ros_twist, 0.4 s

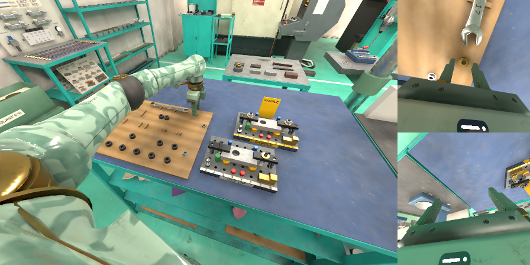R 533 -305 1059, 48 0 -87, 0 100 1, 110. L 636 366 895, 0 0 -100, 97 26 0, 40. Base. Camera 156 44 1323, 59 38 -71, 54 -84 0

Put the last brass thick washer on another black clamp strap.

right_twist: {linear: {x: 0.000, y: 0.000, z: 0.000}, angular: {x: 0.00, y: 0.00, z: 0.00}}
right_gripper: {position: 0.110}
left_twist: {linear: {x: -0.001, y: 0.001, z: -0.028}, angular: {x: 0.00, y: 0.00, z: 0.00}}
left_gripper: {position: 0.040}
cmd_vel: {linear: {x: 0.000, y: 0.000}, angular: {z: 0.000}}
